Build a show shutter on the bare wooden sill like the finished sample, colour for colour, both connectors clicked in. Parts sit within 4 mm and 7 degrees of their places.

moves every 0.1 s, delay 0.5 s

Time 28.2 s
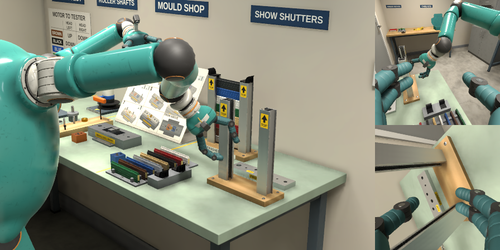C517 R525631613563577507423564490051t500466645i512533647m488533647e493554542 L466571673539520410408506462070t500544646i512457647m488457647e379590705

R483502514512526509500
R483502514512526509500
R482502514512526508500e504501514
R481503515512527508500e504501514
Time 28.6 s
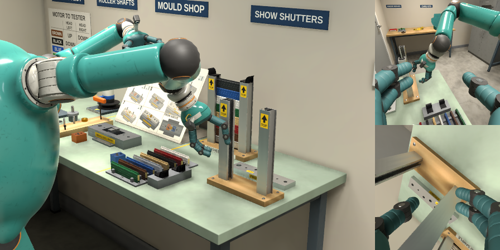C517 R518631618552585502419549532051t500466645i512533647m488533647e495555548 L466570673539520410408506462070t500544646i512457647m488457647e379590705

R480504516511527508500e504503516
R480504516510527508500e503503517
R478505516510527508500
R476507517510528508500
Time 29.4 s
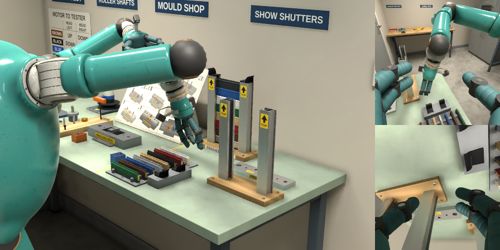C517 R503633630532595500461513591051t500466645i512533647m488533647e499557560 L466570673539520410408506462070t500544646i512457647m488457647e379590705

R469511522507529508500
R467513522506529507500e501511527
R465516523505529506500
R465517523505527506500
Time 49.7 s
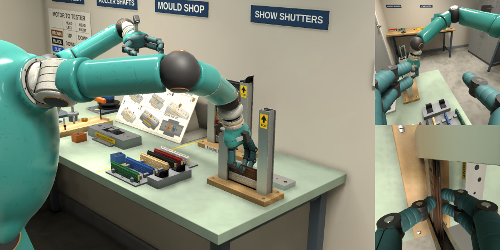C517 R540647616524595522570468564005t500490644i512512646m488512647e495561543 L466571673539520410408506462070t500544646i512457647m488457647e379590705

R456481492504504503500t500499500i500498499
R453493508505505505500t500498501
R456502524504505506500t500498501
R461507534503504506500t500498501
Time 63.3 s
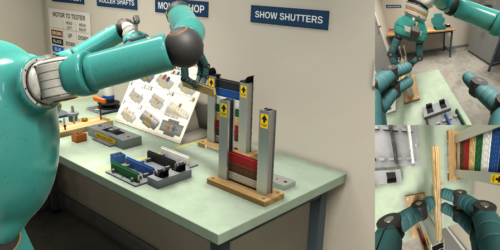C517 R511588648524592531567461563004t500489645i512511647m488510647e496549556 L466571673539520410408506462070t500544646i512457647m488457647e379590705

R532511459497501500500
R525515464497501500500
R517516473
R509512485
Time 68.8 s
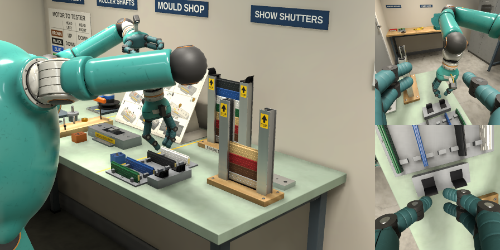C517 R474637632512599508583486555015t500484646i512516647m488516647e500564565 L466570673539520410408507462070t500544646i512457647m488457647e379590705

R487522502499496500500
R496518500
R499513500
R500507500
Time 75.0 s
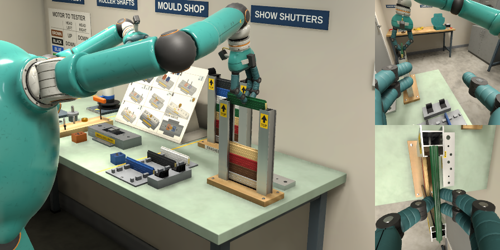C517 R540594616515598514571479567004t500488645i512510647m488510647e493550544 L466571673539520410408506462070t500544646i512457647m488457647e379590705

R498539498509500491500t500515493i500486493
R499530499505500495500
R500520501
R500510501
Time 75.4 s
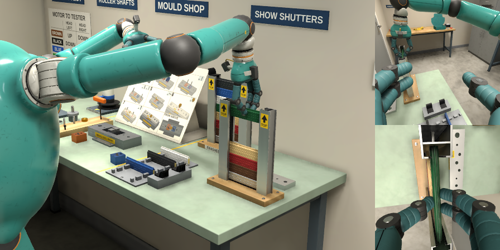C517 R541606617512599511572484567004t500488645i512510647m488510647e494553547 L466571673539520410408506462070t500544646i512457647m488457647e379590705

hold
hold
hold
Rt500510496i500489495m500490496
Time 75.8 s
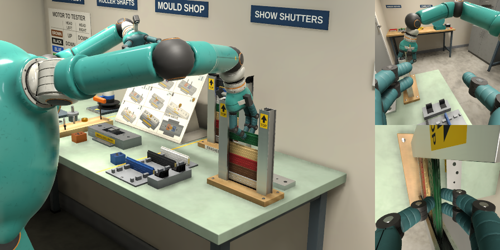C517 R541623616524595522569468565004t500489645i512510647m488511647e492554539 L466571673539520410408506462070t500544646i512457647m488457647e379590705

R500498500t500504499i500496499m500496499
R498488497t500499500i500501500m500501500
R493478494501500500500t500498500i500502500m500502500
R479475487503500501500t500497499i500503499m500503499
R464481481504501502500
R453495486506502503500t500499500
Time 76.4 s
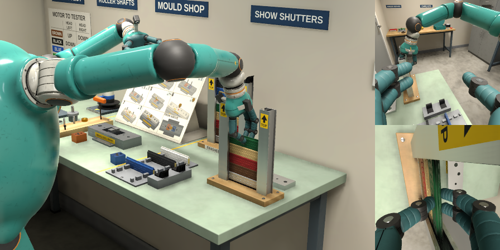C517 R540625616523595522569468565005t500489645i512511647m488511647e492554539 L466571673539520410408506462070t500544646i512457647m488457647e379590705

R453509501508502504500t500499501i500499499m500499499
R457520516507502505500t500499501
R463525526506501505500
R468525534505501505500t500499500
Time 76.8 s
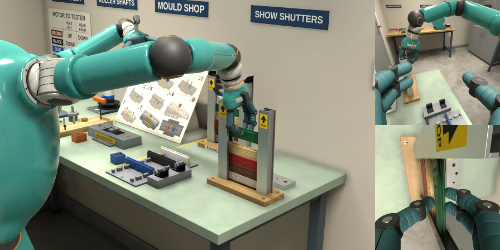C517 R535616613523594524570467564014t500487644i512517648m488518648e485548531 L466571674539520410408506462070t500544646i512457647m488457647e379590705

R471525537503501504500
R474523540501500503500
R477523543500499503500e525522538
R479522545498499503500e525523546
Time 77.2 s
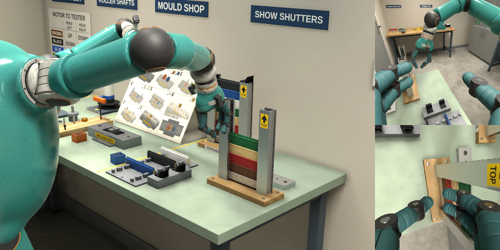C517 R515621615519592533574464558013t500485645i512515647m488515647e482547528 L466571673539520410408506462070t500544646i512457647m488457647e379590705

R481520546496499503500e522523551
R482519546494499502500
R484516548493498501500
R484520548491498502500
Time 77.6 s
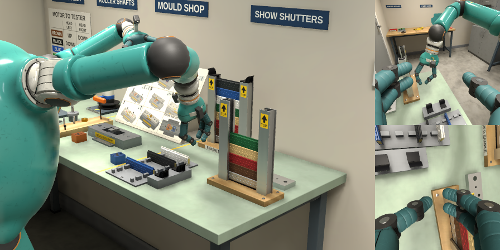C517 R504630629515592536576466556014t500484645i512515647m488515647e490553537 L466570673539520410408506462070t500544646i512457647m488457647e379590705

R486518549489498502500
R488517547487497501500
R489517542486497500500
R493519526490498500500e487510546
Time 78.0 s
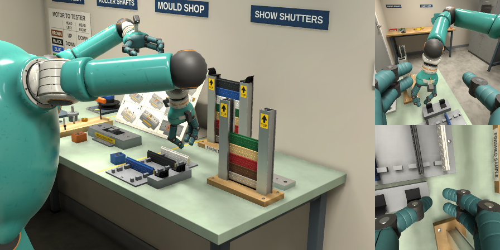C517 R495640651510595530576473559014t500484645i512515647m488515647e501566566 L466570673539520410408507462070t500544646i512457647m488457647e379590705

R497520510495499500500
R500517502
R500514500
R501507500
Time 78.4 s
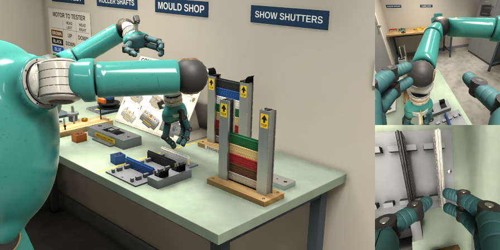C517 R489648671507599512574487566014t500484645i512515647m488515647e498575596 L466571673539520410408506462070t500544646i512457647m488457647e379590705

hold
hold
hold
Rt500504500i500495500m500495500
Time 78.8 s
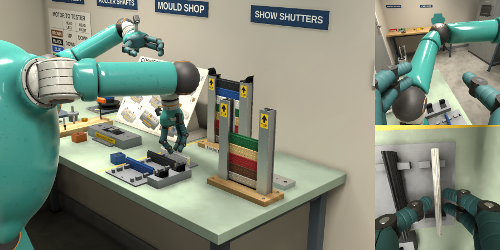C517 R487655676507600505573492568014t500484645i512515647m488515647e496578602 L466571673539520410408506462070t500544646i512457647m488457647e379590705

R500501500
Rt500504500i500495500m500495500
R500499500t500499500i500495500m500494500
R499489500t500503499i500497499m500497499
R500477500501500500500t500510496i500493497m500493497
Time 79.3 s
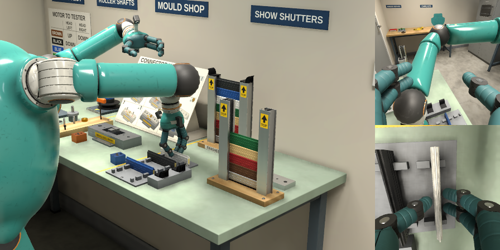C517 R487657676507600505573491568014t500484645i512515647m488515647e496578602 L466571673539520410408506462070t500544646i512457647m488457647e379590705

R504469498506500501500t500517493i500491495m500490495
R508466496512501503500t500516492i500490495m500489495
R513465493516502503500t500516493i500488495m500488495
R517465491518502503500e508484455
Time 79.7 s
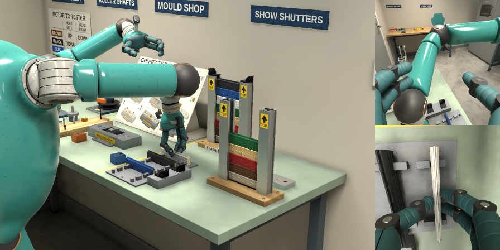C517 R487657676507600505573491568007t500486646i512510647m488510647e496578601 L466571673539520410408506462070t500544646i512457647m488457647e379590705

R522463489517502503500e505483453
R526460487516502502500e502483454
R528461484512502500500
R530460482509502499500
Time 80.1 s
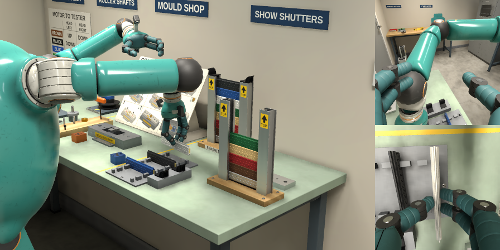C517 R489645675505599515574486566004t500488645i512510646m488510647e498573594 L466571673539520410408506462070t500544646i512457647m488457647e379590705

R530460481505501498500
R531463479502501497500
R530465477499501496500
R530466474496501495500
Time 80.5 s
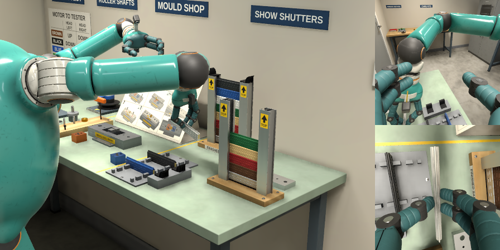C517 R500626671503591541577472558004t500489645i512510646m488510647e501564570 L466571673539520410408506462070t500544646i512457647m488457647e379590705

R530467472494500495500
R530470469493500494500
R528473466492500494500
R527477463491500494500
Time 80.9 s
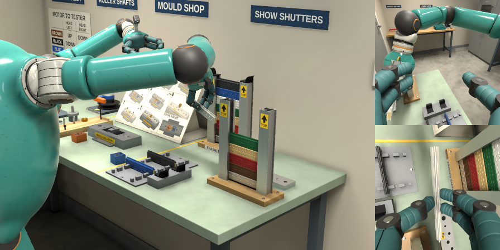C517 R513610662507588547577465554004t500489645i512510646m488510647e499558559 L466571673539520410408506462070t500544646i512457647m488457647e379590705

R525481459491500494500
R522486456491499495500
R518492454492499496500
R514499455494500496500
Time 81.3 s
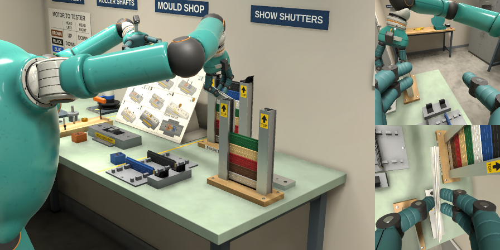C517 R526596649514591539574464557004t500489645i512510646m488510647e497553555 L466571673539520410408506462070t500544646i512457647m488457647e379590705

R508505463496500497500
R503507474497500499500
R501505487498500500500
hold
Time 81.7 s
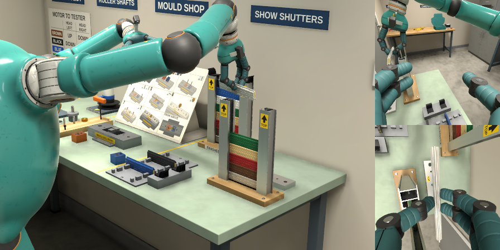C517 R537588631521594528570466563004t500489645i512510646m488510647e494550547 L466571673539520410408506462070t500544646i512457647m488457647e379590705

hold
hold
R500502500499500500500
R499504500
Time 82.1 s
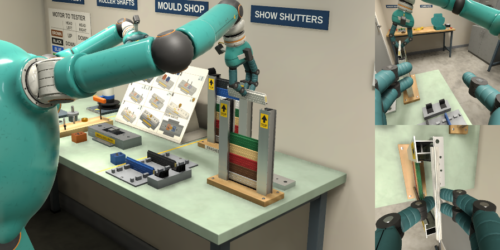C517 R540590617524594523569467564004t500489645i512510646m488510647e490549539 L466571673539520410408506462070t500544646i512457647m488457647e379590705

R499505499499500500500
R499503498
R499502499499500500500
R499502499498500501500
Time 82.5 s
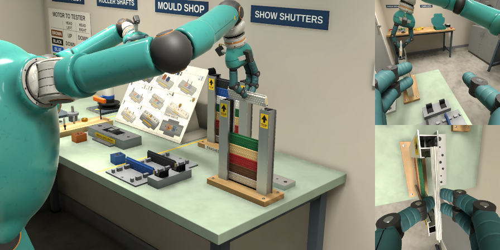C517 R540590616524595522569468565004t500489645i512510646m488510647e490549539 L466571673539520410408506462070t500544646i512457647m488457647e379590705

R501504501497500504500
R503505502495500506500
R503507504493500508500e509504521
R503511504493500508500e509502522
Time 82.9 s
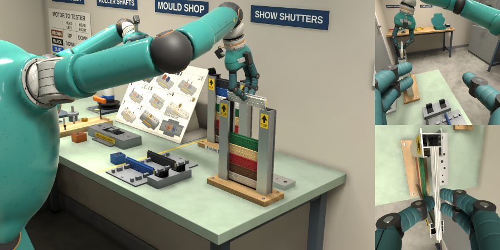C517 R540592615524595520569469565004t500489645i512510646m488510647e490549539 L466571673539520410408506462070t500544646i512457647m488457647e379590705

R502519502495500505500
R501528500497500502500
R501540500498500501500
R501542501499500501500
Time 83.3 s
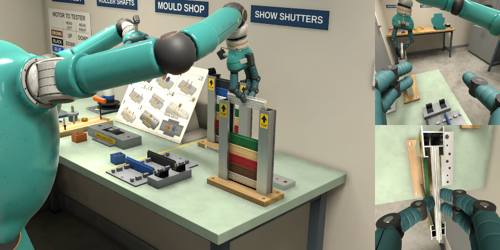C517 R540594616516598513571479567004t500489645i512510646m488510647e493551545 L466571673539520410408506462070t500544646i512457647m488457647e379590705

R501534500499500501500
R500523500
R499510500
R499503500
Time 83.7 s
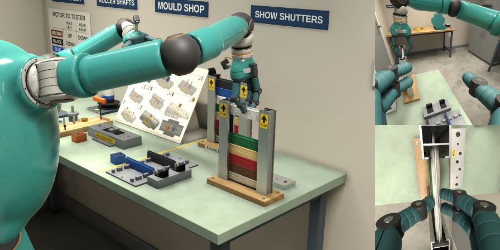C517 R541606617511599508572487568004t500489645i512510646m488510647e495553549 L466571673539520410408506462070t500544646i512457647m488457647e379590705

R500501500
hold
Rt500511495i500491497m500490496
R500500500t500504499i500497499m500497499
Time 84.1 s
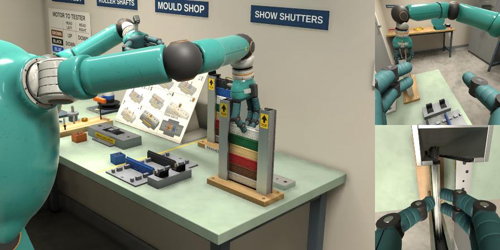C517 R541617617510599507572488568004t500489645i512510646m488510647e496556549 L466571673539520410408506462070t500544646i512457647m488457647e379590705

R500498500t500499500i500501500m500501500
R497488498t500498500i500502500m500502500
R492477494t500497500i500503500m500503500
R479473487501503496500
R465477482501505493500t500499500i500500499m500500499
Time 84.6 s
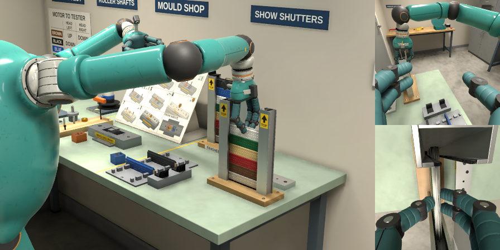C517 R541617617510599507572488568004t500489645i512510647m488510647e496556549 L466571673539520410408506462070t500544646i512457647m488457647e379590705

R454488489501505491500t500499500m500501499
R449502500500505492500
R451513512500504496500t500499500i500501500m500501500
R454520519500502499500
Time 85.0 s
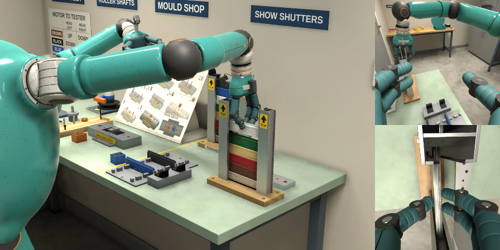C517 R539612616510599507572488568011t500486645i512515647m488514648e495554547 L466571673539520410408506462070t500544646i512457647m488457647e379590705

R456524522500500501500
R457525524500499502500
R460525525500499503500e516511529
R461526526499499504500e516512533
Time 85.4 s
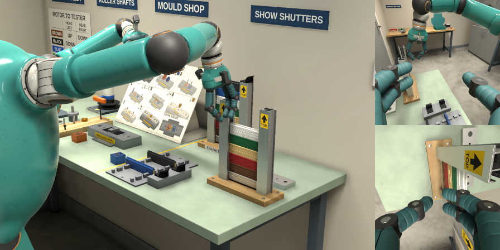C517 R519607612524597507575477562013t500485645i512514647m488515647e488549535 L466570673539520410408506462070t500544646i512457647m488457647e379590705

R462527527499498505500e515515537
R462529527499498505500
R463527527500498504500
R463528527500498504500
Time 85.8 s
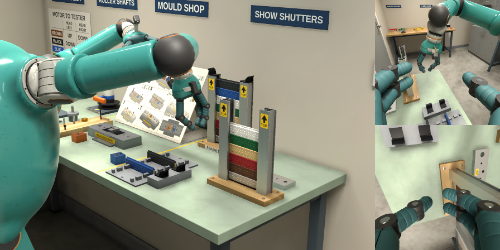C517 R500618621523597506575478562014t500484645i512515647m488515647e494553545 L466571673539520410408506462070t500544646i512457647m488457647e379590705

R464529527500498504500
R465530527500498505500
R467531526500497505500e499524541
R471530524500498504500e496522537
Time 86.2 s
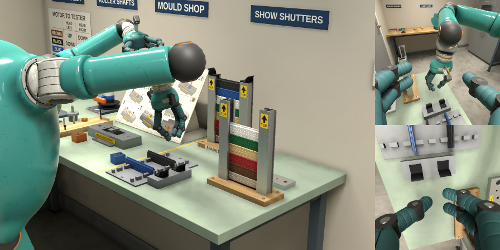C517 R485628632518598506575483564014t500484645i512515647m488515647e499559558 L466570673539520410408506462070t500544646i512457647m488457647e379590705

R481529516500499503500
R492525507
R498521501500499501500
R500514500
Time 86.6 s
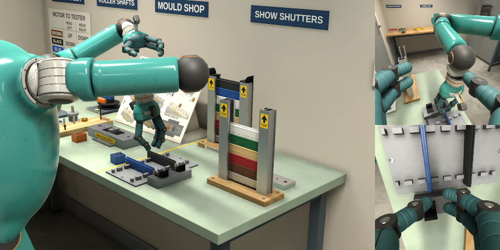C517 R467642645510599505574489566014t500484645i512515647m488515647e501572582 L466571673539520410408506462070t500544646i512457647m488457647e379590705

R501506500
R500502500
hold
hold
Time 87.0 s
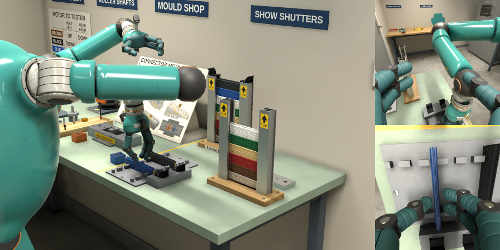C517 R460654650507600505573492568014t500484645i512515647m488515647e499580588 L466571673539520410408506462070t500544646i512457647m488457647e379590705

Rt500504500i500496500m500495500
R500501500t500505500i500495500
Rt500505500i500495500m500494500
R500499500t500501500i500495500m500494500
R500488500t500504498i500497498m500496498
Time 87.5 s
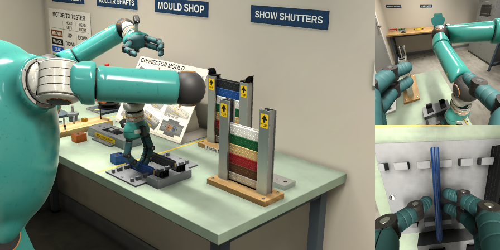C517 R460657650507600505573492568014t500484645i512515647m488515647e499581588 L466571673539520410408506462070t500544646i512457647m488457647e379590705

R500476500t500510495i500493496m500493496
R503463499501500499500t500517492i500490495m500490494
R505454497501499498500i500489495m500489495
R511450494501498497500
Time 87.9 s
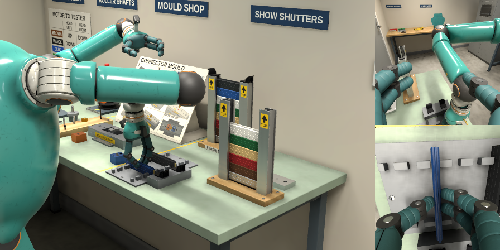C517 R460657650507600505573492568007t500487646i512511647m488511648e499581588 L466571673539520410408506462070t500544646i512457647m488457647e379590705

R516451491502498497500e501467480
R521453489502498497500
R525455487502498496500
R529458485502498495500
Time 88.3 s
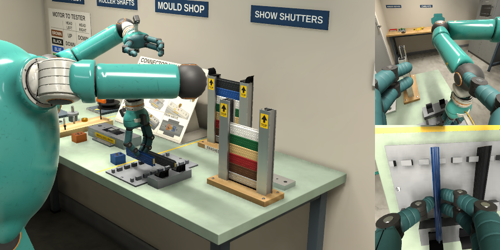C517 R461642650508599507572490568004t500489645i512511646m488510646e500573586 L466571673539520410408506462070t500544646i512457647m488457647e379590705

R533461484503497495500
R536464484503497496500
R537466483503498496500
R539469482503498495500
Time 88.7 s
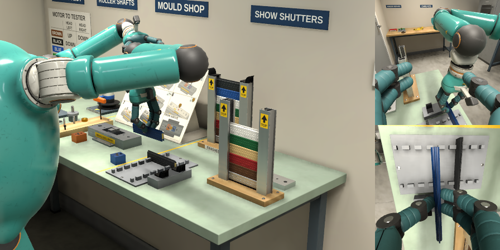C517 R470621645513599510569484570004t500489645i512511646m488510646e500560575 L466571673539520410408506462070t500544646i512457647m488457647e379590705

R541471481502498495500
R543474481502499496500
R544476481503500497500
R545479481503500497500
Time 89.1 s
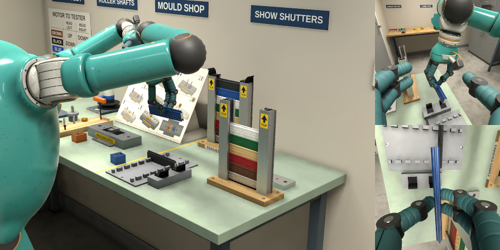C517 R485605639519597515565476572004t500489645i512511646m488510646e498553558 L466571673539520410408506462070t500544646i512457647m488457647e379590705

R546481481502500497500
R547485481502501498500
R548489481502502499500
R549494481501504500500
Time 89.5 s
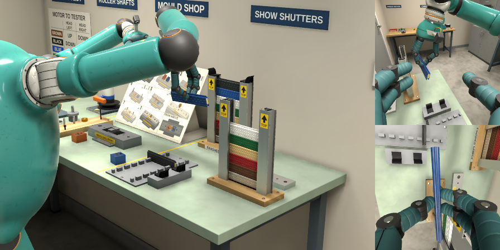C517 R504593631523595520563470572004t500489645i512511646m488510646e493549545 L466571673539520410408506462070t500544646i512457647m488457647e379590705

R546501482501505502500
R533509486500505502500
R520514491500504502500
R508510496
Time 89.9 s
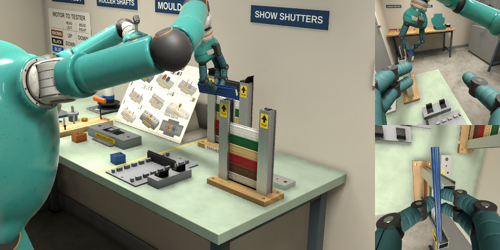C517 R525587622526594523563466570004t500489645i512511646m488510646e490548539 L466571673539520410408506462070t500544646i512457647m488457647e379590705

R502503499
hold
hold
R499503501499500500500
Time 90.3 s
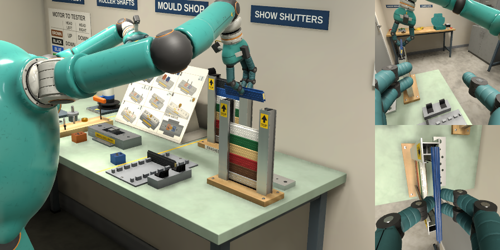C517 R539589617524595522568468566004t500489645i512511646m488510646e490549539 L466571673539520410408506462070t500544646i512457647m488457647e379590705

R499505500498500501500
R499505499
R499503499
R498502499
R499502499499500502500
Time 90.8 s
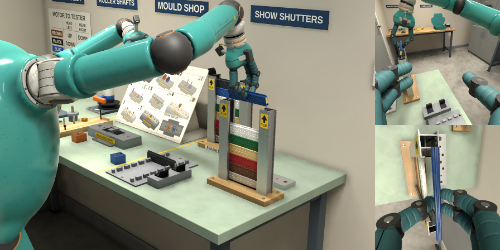C517 R540590616524595522569468565004t500489645i512511646m488510646e490550539 L466571673539520410408506462070t500544646i512457647m488457647e379590705

R501503500496500504500e504499510
R503505503494500506500
R503507504493500507500
R503511503493500508500
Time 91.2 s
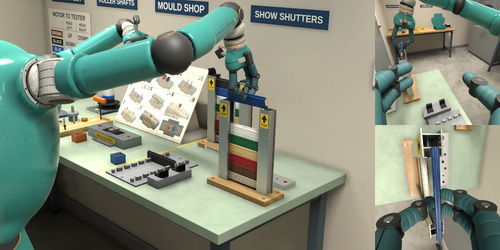C517 R540592616523595520569469566004t500489645i512511646m488510646e490550539 L466571673539520410408506462070t500544646i512457647m488457647e379590705

R502517502495501506500
R502522501497500503500
R501524500498500501500
R500525500499500501500
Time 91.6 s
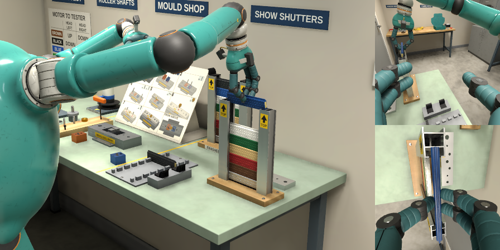C517 R540594616517598514571478567004t500489645i512511646m488510646e493550546 L466571673539520410408506462070t500544646i512457647m488457647e379590705

R500522500
R500515500
R500507501500500500500
R500502500
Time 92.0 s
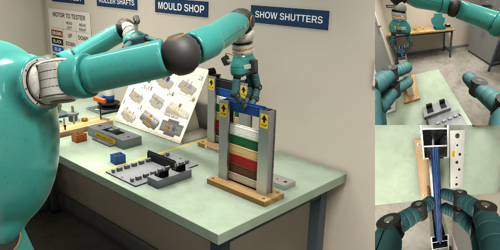C517 R541602617509599507572488568004t500489645i512511646m488510646e496553550 L466571673539520410408506462070t500544646i512457647m488457647e379590705

hold
hold
R500500500t500511495i500492497m500491496
R500498500t500504499i500497499m500497499
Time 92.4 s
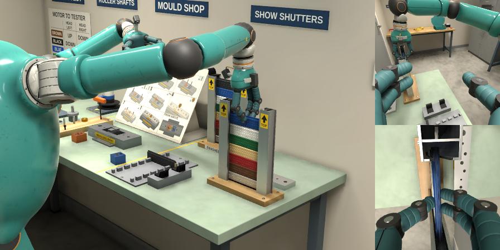C517 R541609617508599507572489568004t500489645i512511646m488510646e496555549 L466571673539520410408506462070t500544646i512457647m488457647e379590705

R497488498t500499500i500501500m500501500
R492477494t500498500i500502500m500502500
R478473489501498497500t500497500i500502500m500502500
R463477486502495494500t500498500i500500499m500500499
R451489493503493493500i500492497m500492497
